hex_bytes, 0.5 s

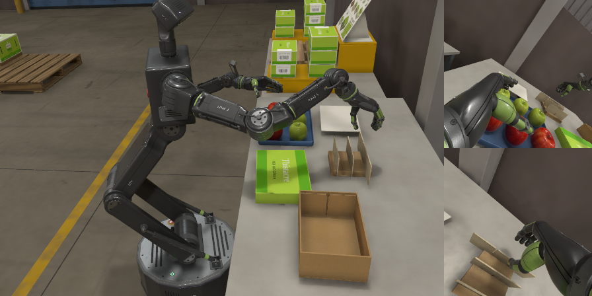R 471 679 1293, 8 100 1, 100 -8 -5, 44, tips 15 17 124, 21 76 126, 4 76 125, -12 76 122, -27 77 109. L 173 699 1703, 41 22 -88, -91 18 -38, 96, tips 15 12 123, 21 -106 124, 4 -106 125, -13 -107 122, -28 -104 102. Base. Camera 1693, -3 50 87, 100 5 0

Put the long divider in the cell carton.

805821A1C91C7EF7E4B048008138018007FD8028017F88018007F98018027DA8017FF7FF7FC800800800000800800800800800800800800800800800800800800800800800800
